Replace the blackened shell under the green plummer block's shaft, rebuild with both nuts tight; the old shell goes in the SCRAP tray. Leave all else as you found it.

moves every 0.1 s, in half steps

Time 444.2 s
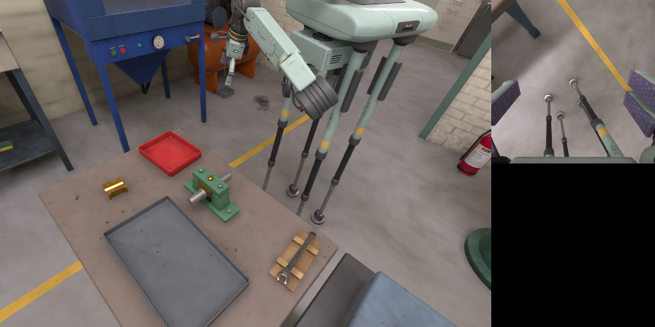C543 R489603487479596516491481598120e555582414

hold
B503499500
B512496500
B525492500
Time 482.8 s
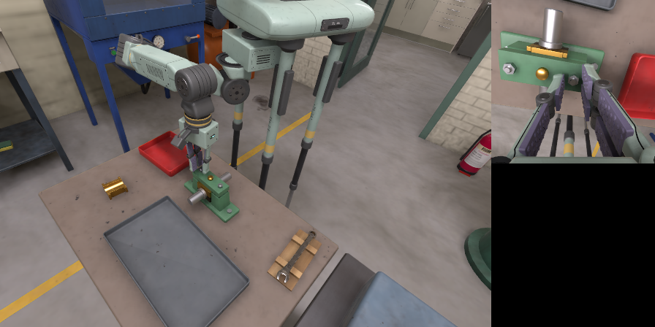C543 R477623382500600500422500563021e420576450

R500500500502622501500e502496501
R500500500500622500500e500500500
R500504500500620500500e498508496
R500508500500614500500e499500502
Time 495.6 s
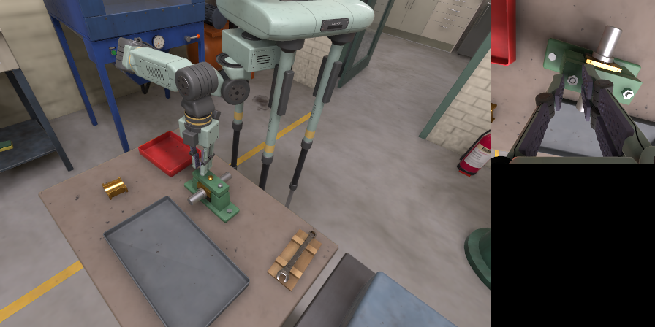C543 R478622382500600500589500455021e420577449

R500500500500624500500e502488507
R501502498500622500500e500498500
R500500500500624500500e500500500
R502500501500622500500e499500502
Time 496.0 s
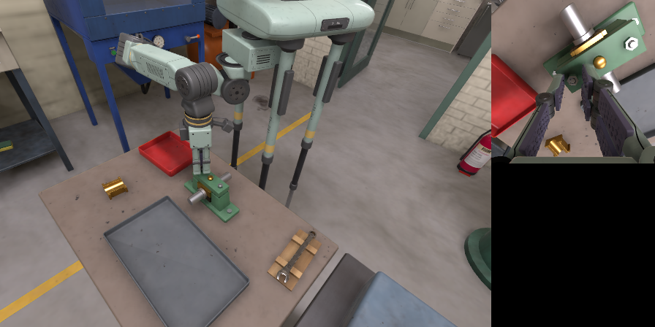C543 R478622382500600500511500401021e421576450

R500500500500624500500e498506499
R500500500500624500500e500502500
R500500500500624500500e499500502
R500500500500622500500e500498500
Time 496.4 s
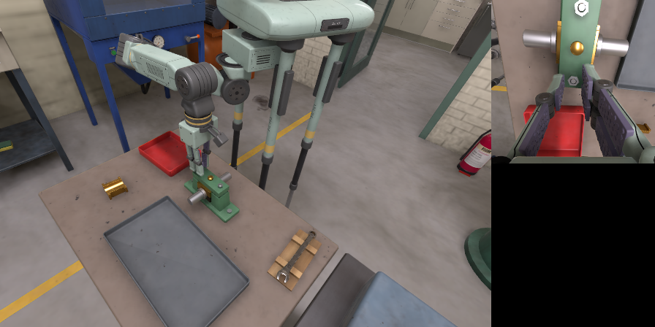C543 R478622382500600500431500428021e421576450

R500500500500624500500e500500500
R500500500500624500500e501502498
R499500502502624501500e501502498
R500500500500622500500e502496501
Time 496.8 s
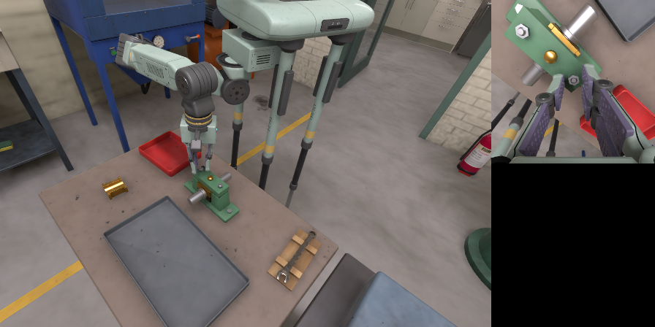C543 R478622382500600500400500496021e421576450

R500500500500624500500e500500500
R500500500500620500500e498502499
R500500500500624500500e500502497
R500500500500624500500e500502497
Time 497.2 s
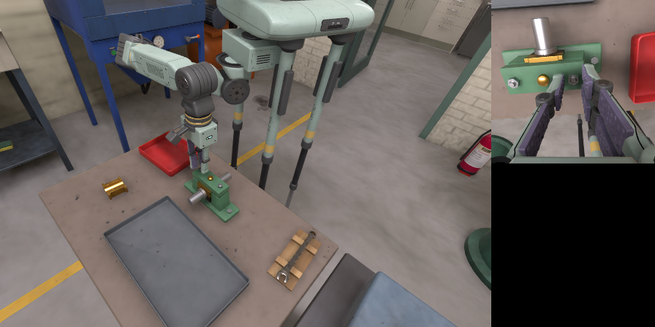C543 R478622382500600500442500582021e420576450

R500502500500622500500e502496501
R500506500500624500500e500502500
R500508500500598500500e500502500
R500504500500552500500
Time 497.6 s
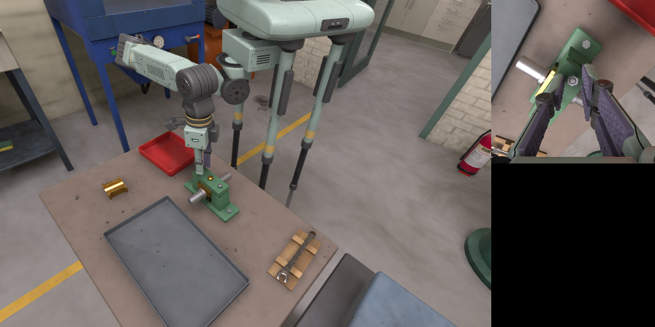C543 R478623382500600500514500599021e420576450

hold
hold
hold
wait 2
R500502500
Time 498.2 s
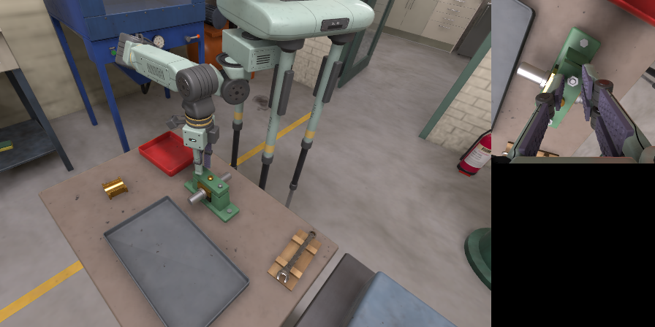C543 R478623382500600500526500597021e420576450

hold
hold
hold
R500500500500500500488
hold
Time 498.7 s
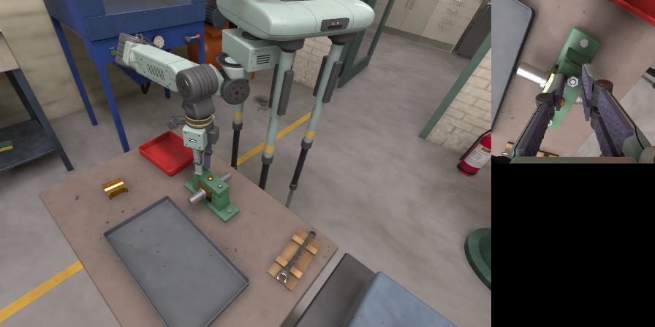C543 R478623382500600500526500597019e420576450

hold
hold
R500500500500492500500
R500500500500452500500
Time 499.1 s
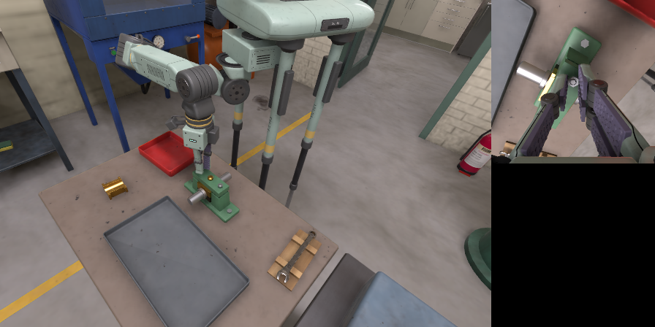C543 R478623382500600500520500598012e420576450

R500500500500408500496
R500500500500384500500e489554474
R500500500500378500500e495532484
R500500500500378500500e499516492
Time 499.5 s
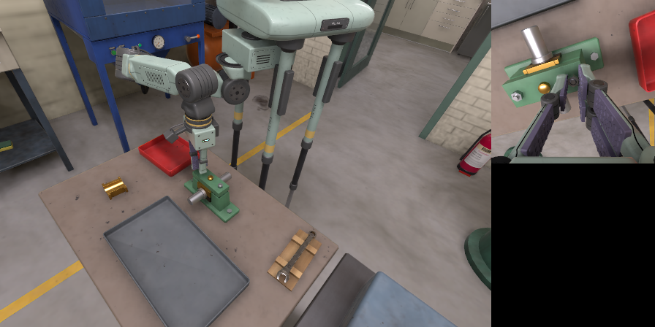C543 R478623382500600500452500588012e419584447

R500500500500376500500e501500498
R500500500500374500500e501504496
R500500500500378500500e502494501
R500500500500376500500e501500498
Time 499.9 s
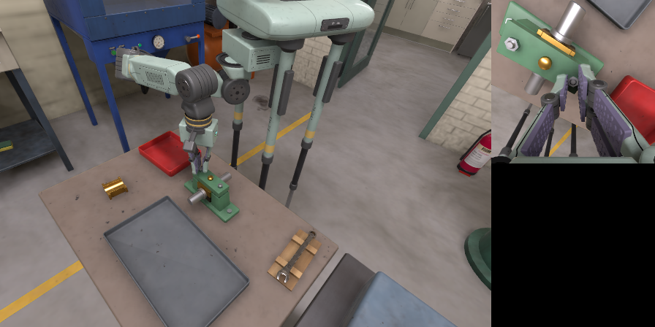C543 R477623382500600500400500507012e419584446

R500500500500378500500e500500500
R501500498500378500500e498508496
R501500498500376500500e500500500
R501500498500376500500e500500500
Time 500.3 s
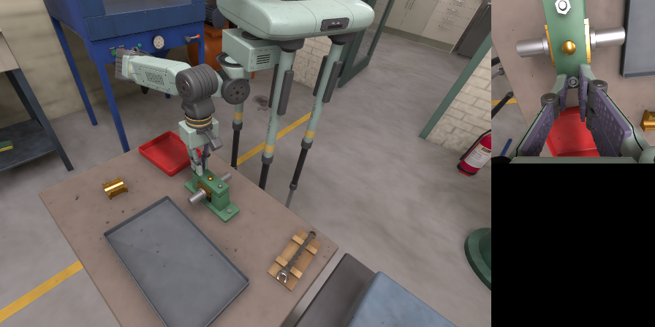C543 R477623382500600500430500428012e419585446

R501500498501376498500e499500502
R501500498501376498500e500494503
R501500498500376500500e500500500
R502500501498378499500e499502502
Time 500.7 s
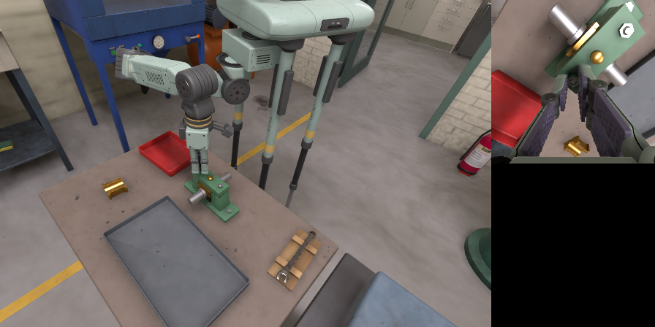C543 R477623382499600500512500401012e419584446

R502500501500378497500e498508499
R502500501501376498500e500496503
R502500501500376500500e501498498
R502500501500378500500e500498500
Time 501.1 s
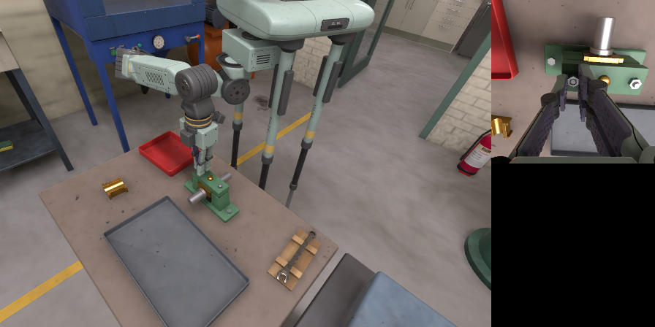C543 R477623382500600500584500445012e419584446

R502500501500376500500e500506497
R502500501500376500500e501502498
R502500501500384500500
R502500501501424498500
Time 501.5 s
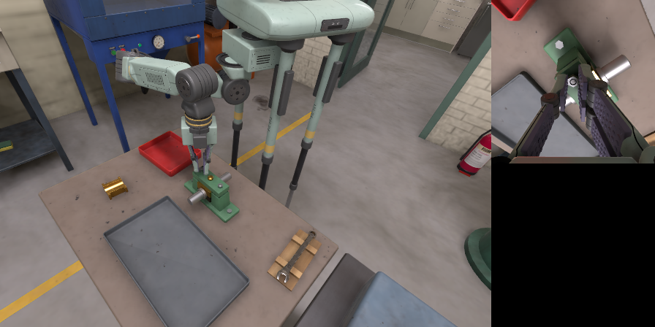C543 R477623381500600500597500525012e418586446

R500500500501468498500
hold
R500500500500500500500
R500500500500502500510
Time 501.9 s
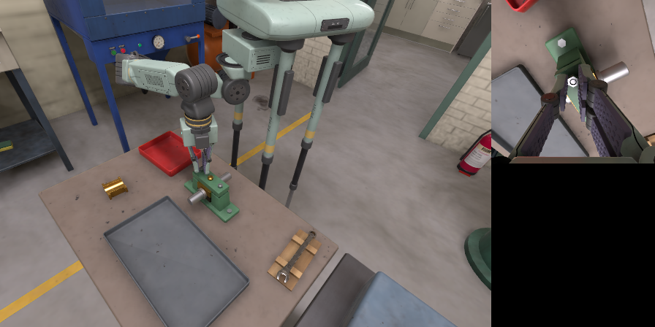C543 R477623381500600500595500531012e418588445

R500500500500502500509
hold
hold
R500498500500508500500
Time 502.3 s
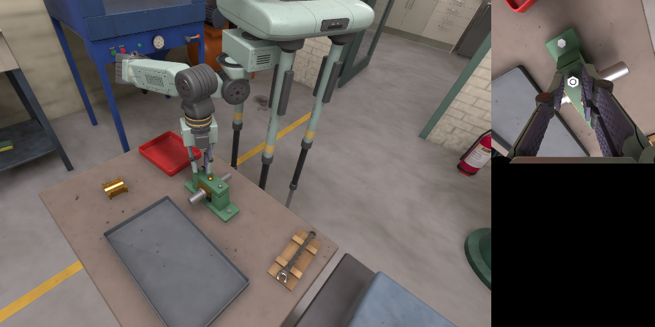C543 R477623381500600500595500530021e418588445

R500496500500548500500
R500494500500592500500e506454522
R499494502500618500500
R499496502500624500500
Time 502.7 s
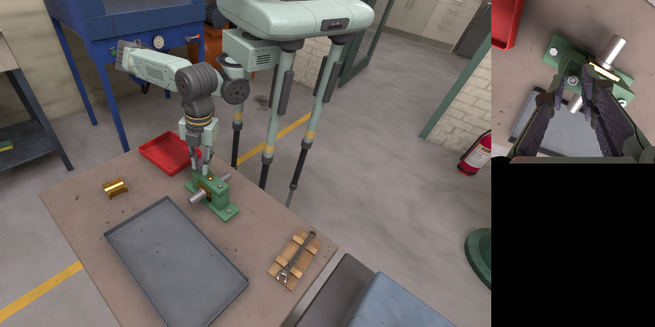C543 R477622382500600500594500465021e420580448

R500500500500622500500e506474512
R500500500501622498500e505484506
R498500499501624498500e502496501
R498500499500622500500e498504499
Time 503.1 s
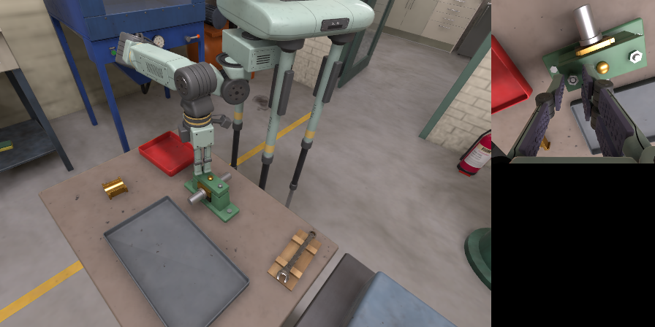C543 R477622381501600500533500406021e421575450

R500500500500622500500e498504499
R500500500500622500500e500504497
R500500500502622501500e502494501
R500500500502624501500e502496501
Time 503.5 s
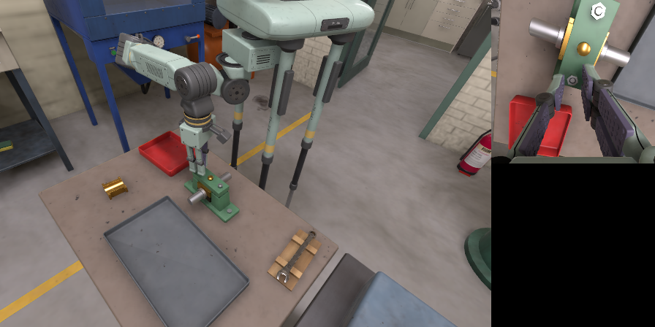C543 R477622381500600501449501414021e421576450

R500500500500622500500e498506499
R500500500500622500500e499502502
R500500500500624500500e498502499
R500500500500624500500e502496501
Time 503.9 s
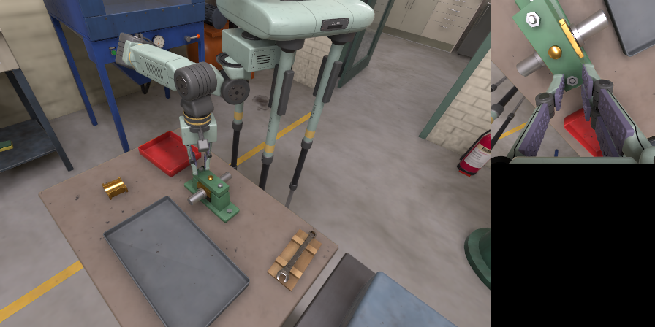C543 R477622381501600500401501484021e421576450

R502500501500626500500e500500500
R500500500502622501500e500504497
R500500500502622501500e500498500
R500502500500624500500e500500500
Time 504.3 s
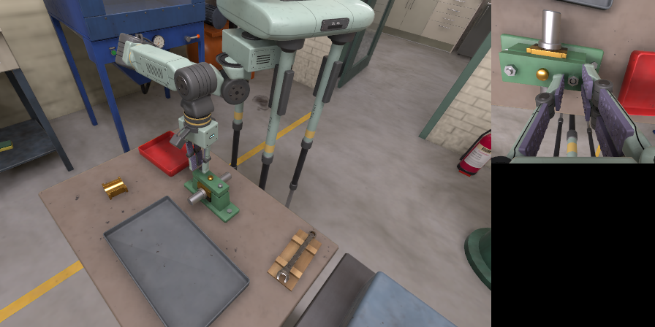C543 R477622381500600500425500566021e421576450

R500500500500624500500e500498503
R500500500500624500500e502496501
R503504500502624501500e502500497
R506508499500616500500e502498497
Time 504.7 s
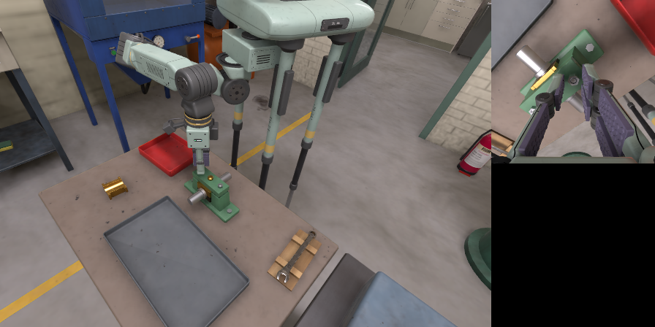C543 R478622381500600500503500600021e421575450

R506508499500572500500
R503502500500528500500
hold
hold
R500498500500500500486
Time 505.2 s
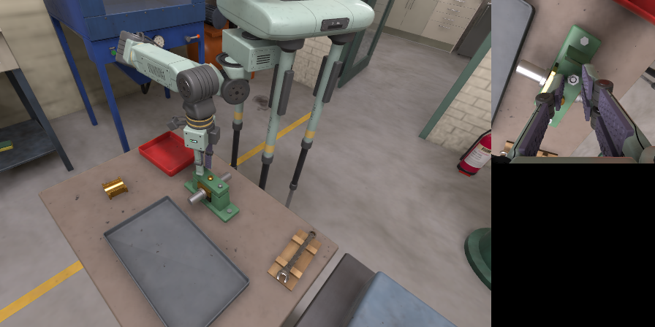C543 R478623381500600500525500597021e421574450

hold
R500500500
hold
hold
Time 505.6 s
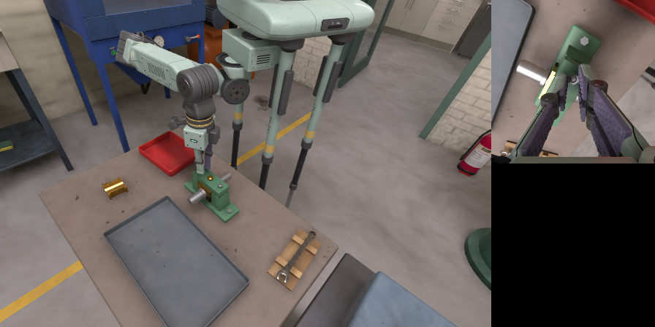C543 R478623381500600500525500597013e421574450

hold
hold
hold
R500500500500492500500
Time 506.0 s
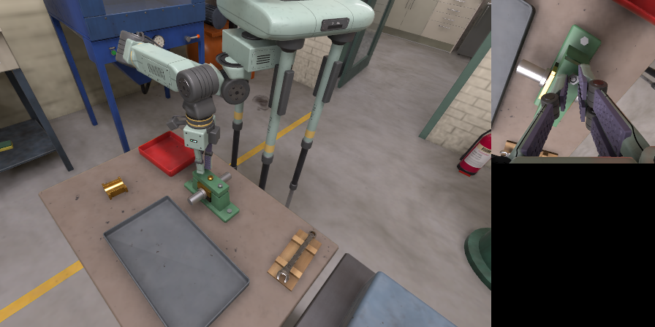C543 R478623381500600500525500597012e421574450

R500500500500454500500
R500500503500412500500
R499500504498388499500e487550481
R498500503498384499500
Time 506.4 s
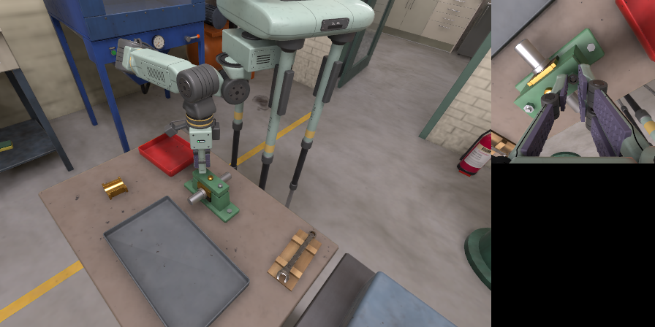C543 R478623382500600500474500597012e420580448

R498500503498384499500e493532490
R498500503500384500500e495516496
R496500502500384500500e499496504
R496500502500386500500e498502503
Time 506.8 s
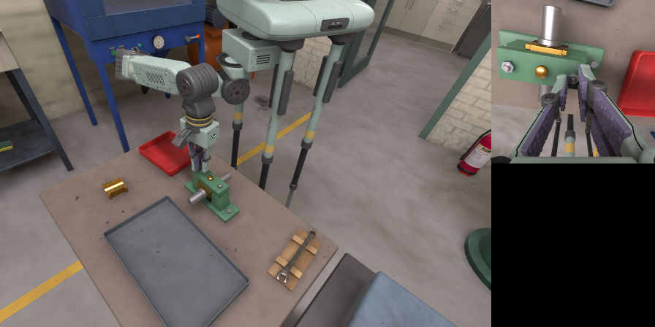C543 R478623382500600501411500546012e418585447

R496500499498384499500e498498506
R496500499498382499500e498502503
R496500499498384499500e499496504
R496500499499384502500e500500500
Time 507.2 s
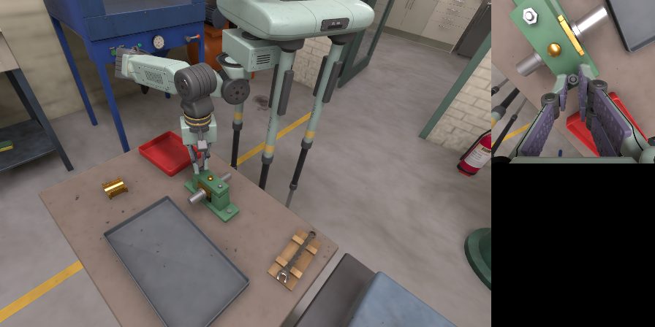C543 R477623382501600500406501466012e418584447

R497500498499384502500e500498500
R497500498500384500500e500506497
R498500496500384500500e500500500
R498500496500384500500e500494503
